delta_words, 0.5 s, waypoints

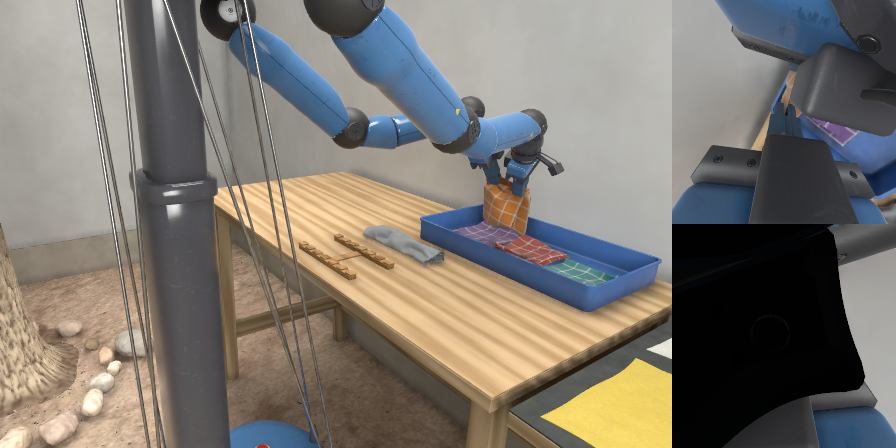R 499 335 1284, 19 84 51, 61 -51 61, 6. L 446 317 1330, 47 84 27, -53 51 -68, 3. Base. Camera 478, 0 32 95, 100 -1 0

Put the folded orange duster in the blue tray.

R left 60 down 58 near 37 tipnear 2 cw 9 tipleft 2 close 1 L left 55 down 62 near 32 tipnear 2 cw 9 tipleft 2 close 3 B500500500
